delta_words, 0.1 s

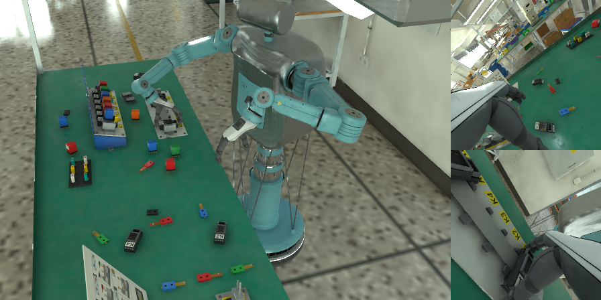R -239 1178 1818, 10 95 -28, 95 0 31, 96, tips 15 -12 123, 21 105 124, 4 105 125. L 52 919 1236, 0 100 0, 84 0 55, 96, tips 15 11 123, 21 -105 124, 4 -105 125. Base. Camera 1993, 2 59 81, 100 -3 0

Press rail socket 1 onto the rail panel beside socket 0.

R right 0t500500500i500501500m500500500 L right 0t499501500i500500501m500500500
